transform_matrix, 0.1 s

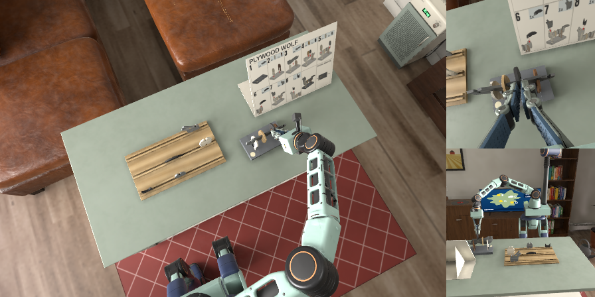R 481 -534 171, 52 4 -85, 7 -100 -1, 5. Base. Camera 270 -198 1153, 24 -11 -96, -43 -90 0
matrix: 0.853 0.065 0.519 0.481 0.052 -0.998 0.040 -0.534 0.520 -0.007 -0.854 0.171; gripper: 0.005
base: 0.000 0.000 0.000

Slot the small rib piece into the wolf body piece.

matrix: 0.853 0.065 0.518 0.481 0.052 -0.998 0.040 -0.534 0.520 -0.007 -0.854 0.165; gripper: 0.000
